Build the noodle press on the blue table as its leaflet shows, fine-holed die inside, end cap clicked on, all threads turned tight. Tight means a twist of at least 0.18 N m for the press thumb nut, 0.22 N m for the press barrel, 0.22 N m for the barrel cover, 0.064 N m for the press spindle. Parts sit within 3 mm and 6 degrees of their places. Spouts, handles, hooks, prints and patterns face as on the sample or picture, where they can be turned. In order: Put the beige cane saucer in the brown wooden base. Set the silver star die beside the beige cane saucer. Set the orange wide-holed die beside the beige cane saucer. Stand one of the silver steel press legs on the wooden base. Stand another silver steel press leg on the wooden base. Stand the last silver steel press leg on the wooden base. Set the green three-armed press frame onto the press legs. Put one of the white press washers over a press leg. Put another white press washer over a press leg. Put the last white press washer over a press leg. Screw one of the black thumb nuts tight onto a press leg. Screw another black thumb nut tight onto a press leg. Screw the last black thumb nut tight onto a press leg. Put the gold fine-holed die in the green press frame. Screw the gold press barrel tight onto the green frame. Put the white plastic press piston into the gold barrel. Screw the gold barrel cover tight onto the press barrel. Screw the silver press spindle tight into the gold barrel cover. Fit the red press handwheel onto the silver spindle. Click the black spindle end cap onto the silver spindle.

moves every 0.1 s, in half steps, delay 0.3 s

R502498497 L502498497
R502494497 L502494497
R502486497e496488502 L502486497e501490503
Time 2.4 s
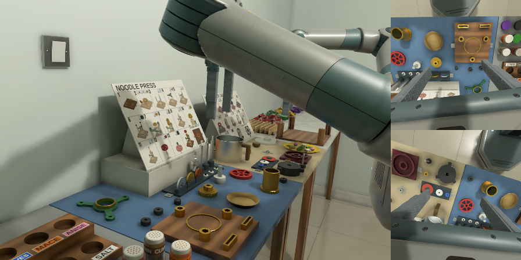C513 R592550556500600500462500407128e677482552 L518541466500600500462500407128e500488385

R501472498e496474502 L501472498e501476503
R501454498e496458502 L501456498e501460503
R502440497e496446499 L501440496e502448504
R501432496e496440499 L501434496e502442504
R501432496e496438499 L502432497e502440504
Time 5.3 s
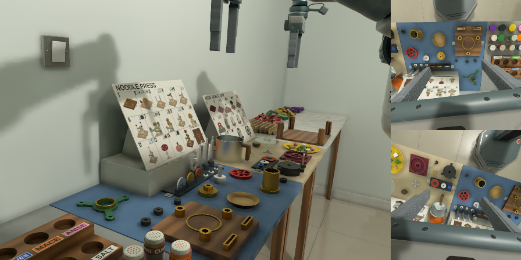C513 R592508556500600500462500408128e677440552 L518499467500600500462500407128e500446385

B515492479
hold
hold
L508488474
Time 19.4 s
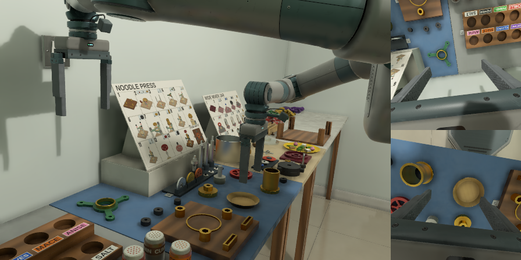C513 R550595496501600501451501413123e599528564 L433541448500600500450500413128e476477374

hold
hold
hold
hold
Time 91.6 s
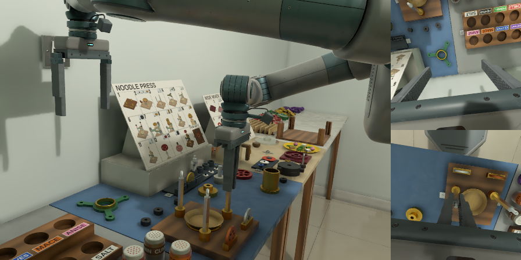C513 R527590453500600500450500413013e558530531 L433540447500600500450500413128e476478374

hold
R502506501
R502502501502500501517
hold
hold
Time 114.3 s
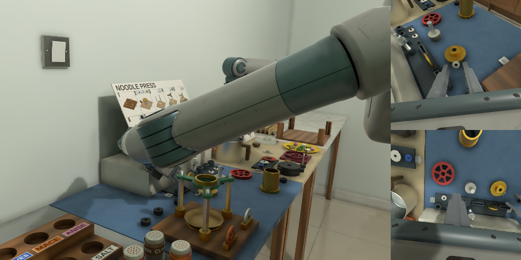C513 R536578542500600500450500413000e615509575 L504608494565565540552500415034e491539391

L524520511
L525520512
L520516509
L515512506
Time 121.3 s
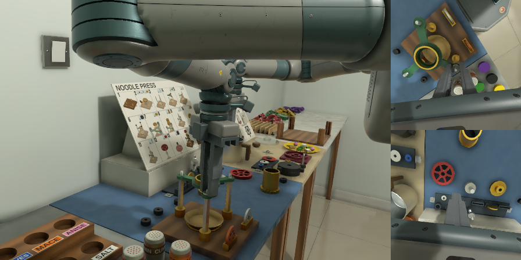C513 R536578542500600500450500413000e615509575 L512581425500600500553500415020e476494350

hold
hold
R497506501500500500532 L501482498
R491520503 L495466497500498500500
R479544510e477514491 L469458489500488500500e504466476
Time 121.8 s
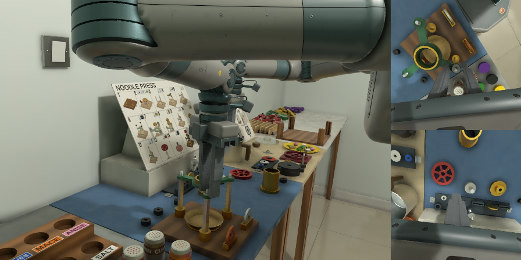C513 R536578542500600500450500413000e615509575 L512581425501600500552500415032e476494350

R467566516 L437462482500478500500
R455586523 L404472474500466500500
R447598524502500501500 L386480468500458500500
R447602524 L374486465501454503500
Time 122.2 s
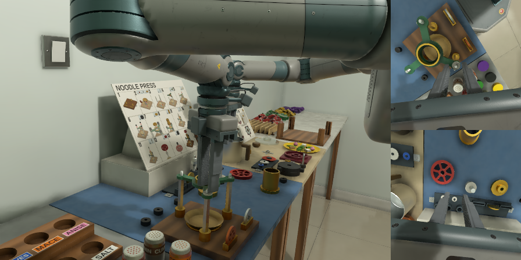C513 R535581543500600500450500413032e614510574 L511578424501600500554500416032e476491349

R451596522 L371488463501452503500
R460576519 L369490462501450503500
R474554514 L369490462500450500500e511492466
R486530507 L369490462500450500500
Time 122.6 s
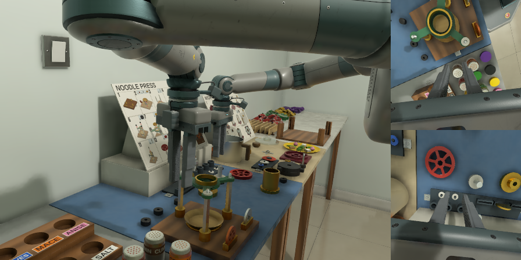C513 R527595546501600500450500413032e608516571 L495574420501600500569499428032e479488339

R493514503 L368488463499452502500
L374490465501454503500
R502500501 L383490466501456503500
L407492473501464503500
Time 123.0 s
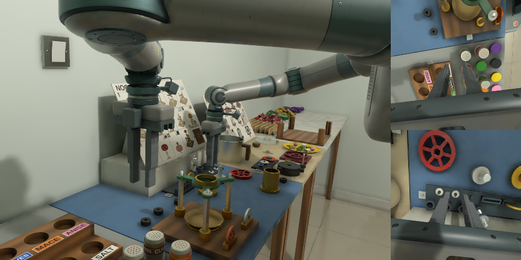C513 R522605549500600500450500413032e603521568 L472572414501600500587499451032e481487332

L433494478499474502500
L462496489
L482496495
hold
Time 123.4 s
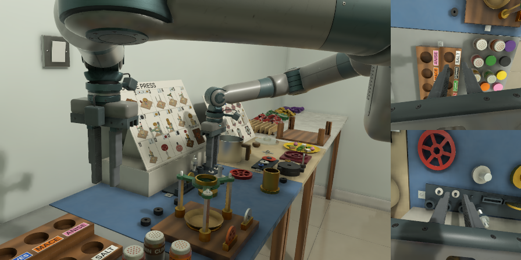C513 R522606549500600500450500413032e603521568 L454571409501600500596499472032e481487330

hold
hold
hold
hold
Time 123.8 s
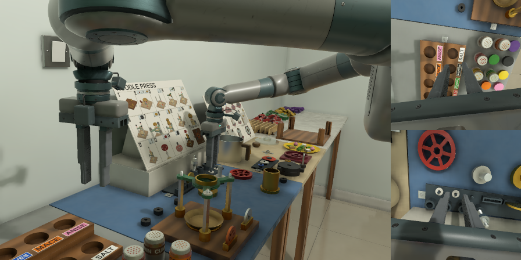C513 R522606549500600500450500413032e603521568 L451571408500600500597499476032e481487330

R502498501
L504498501
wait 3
R503504499
R503512499
R503526499
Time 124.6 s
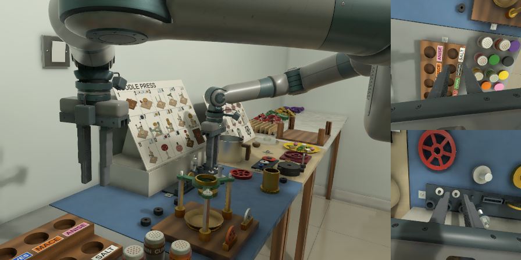C513 R522606549500600500450500413032e603521568 L451571408500600500597500476032e481487330

R501536498
R501538498
R503532499
R503518499
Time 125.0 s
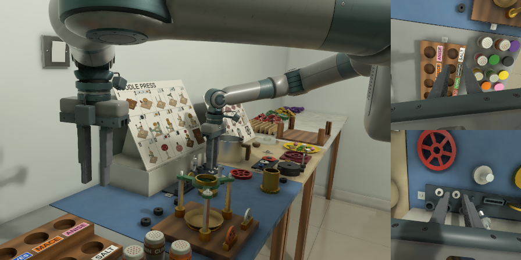C513 R522608549500600500450500413032e603522568 L451571408500600500597500476032e481487330

hold
hold
R501500498500500500468
hold
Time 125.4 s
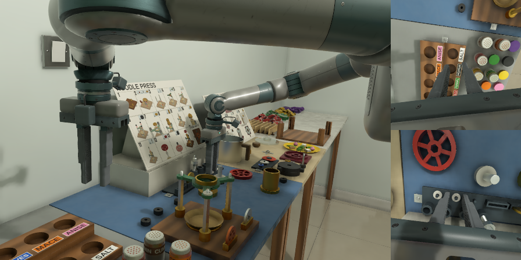C513 R522613549500600500450500413032e603524567 L451571409500600500597500476032e481487330

hold
hold
hold
hold
R503486499
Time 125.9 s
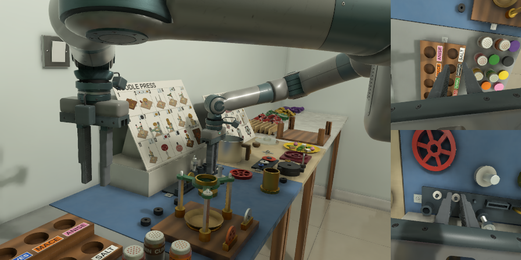C513 R522613549500600500450500413021e603525567 L451571408500600500597500476032e481487330

R501472498
R498446492
R495428479
R488416453e478468504
R480416426e459470496
R472420403 Le498500506
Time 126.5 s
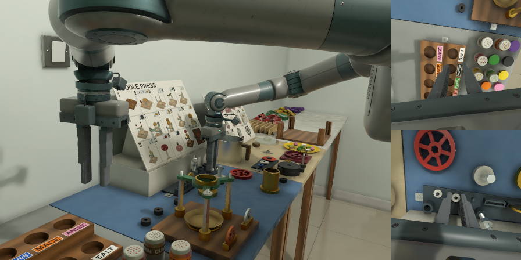C513 R522610549500600500450500413021e603523567 L451571409500600500597500476032e481487330

R469424389 L500498500
R466432380
R465438377
R464448372 L503498499
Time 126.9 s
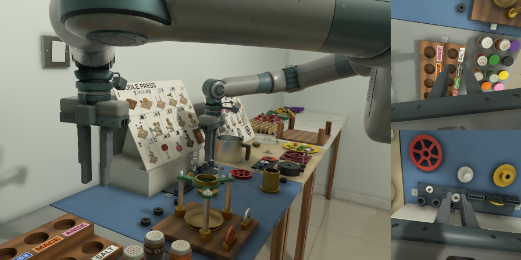C513 R518597538500600500450500413021e599519567 L451571408500600500597500476032e481487330

R462456370
R462462368
R460466366e406498436
R461468365e408496433
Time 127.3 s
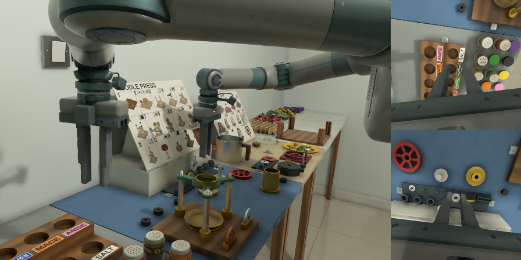C513 R512587519500600500450501413021e588517563 L451571409500600500597500476032e481487331

R461468365e409492428
R461468365
R463468366
R461470365499500502500
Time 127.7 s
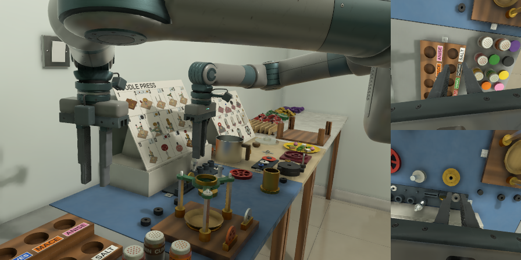C513 R506582499500600501450501413021e574517553 L451571408500600500597500476032e481487331

R463468366
R462470370
R467470378
R473476402
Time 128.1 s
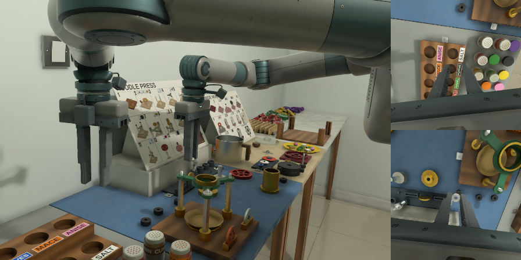C513 R500578478500600500450501413021e560516541 L451571408500600500597500476032e481487330

R482482430
R491490460
hold
Re495492494
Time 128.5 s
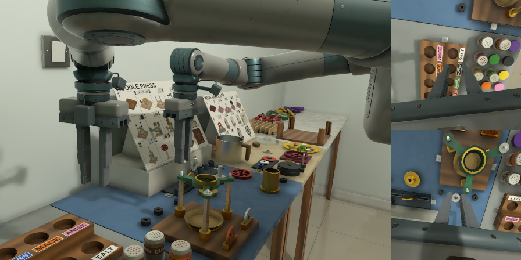C513 R494574460500600500450500413021e549514526 L451571408500600500597500476032e481487331

hold
hold
hold
R506504492
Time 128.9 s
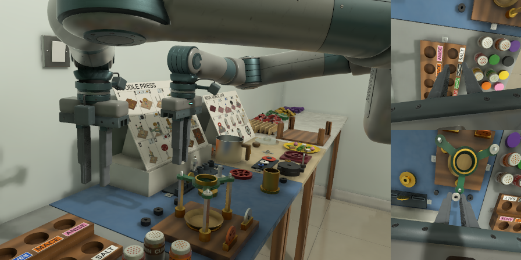C513 R493573456500600500450500413020e546514522 L451571408500600500597500476032e481487331

R508510484
R511514481
R508516484
R507516490
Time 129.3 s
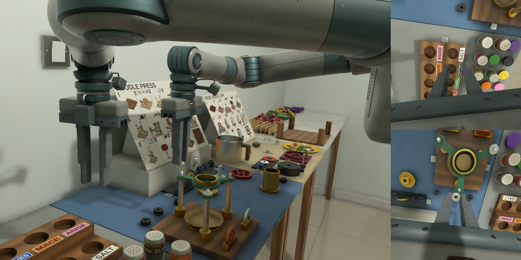C513 R493573456500600500450500413020e546513522 L451571408500600500597500476032e481487331

R505516496
R504516498
R503512499
R503508499
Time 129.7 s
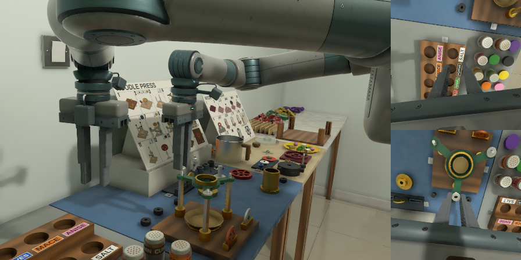C513 R494576453500600500450500413020e546515521 L451571408500600500597500476032e481487331

hold
hold
hold
hold
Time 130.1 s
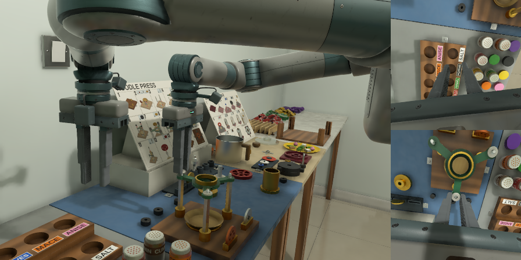C513 R494578453500600500450500413020e546516520 L451571408500600500597500476032e481487331

hold
R503498502
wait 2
R503502502
R503508502
R503512502
R503512502
hold
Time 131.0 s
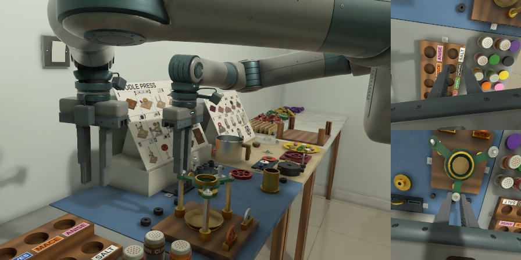C513 R494579453500600500450500413020e546516520 L451571408500600500597500476032e481487331

hold
hold
hold
hold
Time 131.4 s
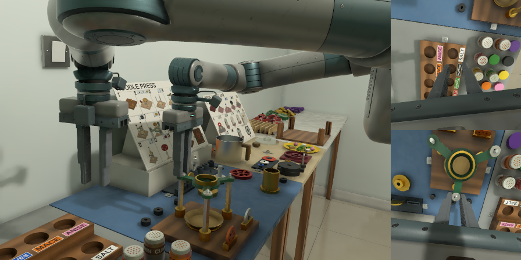C513 R494580453500600500450500413020e546518521 L451571408500600500597500476032e481487331

R503500499500500500512
hold
R503500499
hold
hold
